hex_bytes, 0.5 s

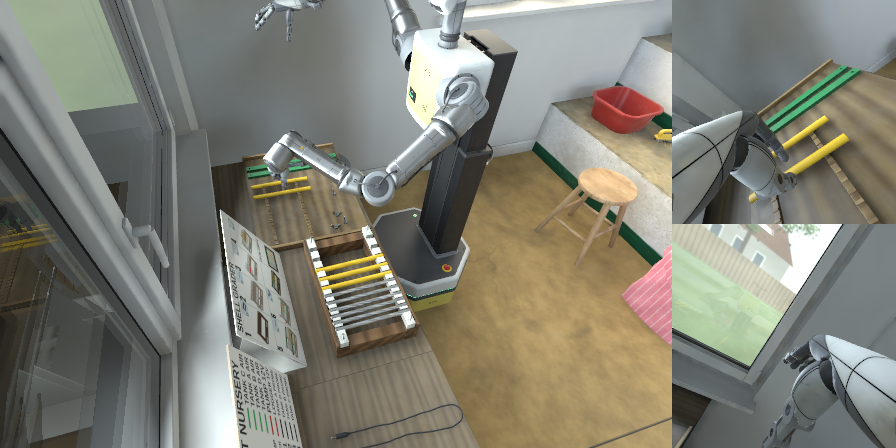R -231 608 1560, -41 90 -12, -90 -43 -11, 104, tips 9 -10 133, 25 112 135, 7 113 135, -11 113 131. L -197 1015 1166, 1 100 0, 27 0 -96, 8, tips 16 -33 134, 17 -69 135, 7 -47 80, -11 -43 71. Base. Camera 1101, 0 73 69, 100 0 0

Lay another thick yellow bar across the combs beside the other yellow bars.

8008008008008008000008008008008008008008008008008008008007BB7239218037EF806E9F800800800800800800800800800800800800800800800
